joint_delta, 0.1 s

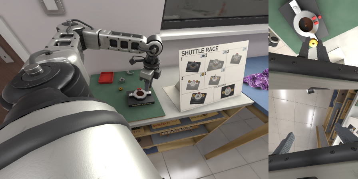R joints 144 37 -103 107 -44 98 -111, 318 -125 372, 0 0 -100, 0 100 0, 110. L joints 93 78 -98 119 -92 85 154, 363 335 96, 0 0 -100, 92 39 0, 21. Torso joints 355. Base. Head 55 45. Camera 87 67 451, 41 58 -70, 82 -58 0

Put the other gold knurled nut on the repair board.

R500500500501500500500500 L501596514554500517268480 B500500500
